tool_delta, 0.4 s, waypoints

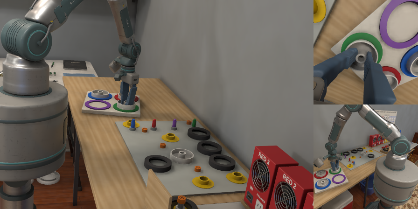R -76 632 1764, 0 100 0, -64 0 77, 23. Base. Camera 676, 4 33 94, 99 -11 0

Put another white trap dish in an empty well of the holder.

R500500508501500501477 B500500500
